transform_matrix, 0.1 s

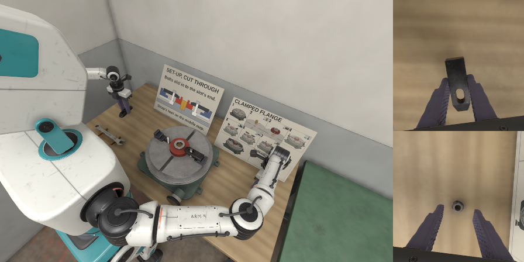R 550 -480 49, 0 0 -100, 100 -9 0, 54. L 452 377 66, 0 0 -100, 23 -97 0, 32. Base. Camera 59 -430 862, 53 36 -77, 61 -79 6
right matrix: 0.091 0.996 0.002 0.550 0.996 -0.091 0.004 -0.480 0.004 0.002 -1.000 0.049; gripper: 0.054
left matrix: 0.973 0.232 0.002 0.452 0.232 -0.973 0.003 0.377 0.002 -0.002 -1.000 0.066; gripper: 0.032
base: 0.000 0.000 0.000

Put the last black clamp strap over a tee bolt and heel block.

right matrix: 0.091 0.996 0.002 0.550 0.996 -0.091 0.005 -0.480 0.005 0.002 -1.000 0.048
left matrix: 0.906 0.422 0.002 0.448 0.422 -0.906 0.003 0.322 0.003 -0.002 -1.000 0.097; gripper: 0.022
